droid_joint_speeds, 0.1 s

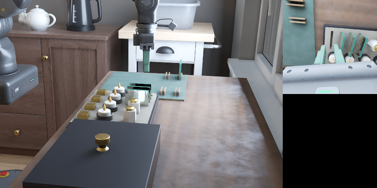R joints -4 48 73 0 59 -6, 633 -27 142, 0 0 -100, 17 -98 0, 21. Torso joints 435. Base. Camera 800 -1253 464, -14 94 -32, 99 15 1

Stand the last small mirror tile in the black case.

[-0.28, 0.08, -0.21, -0.01, 0.14, -0.45, 0.81, 0.000, 0.000, 0.000, 0.00]
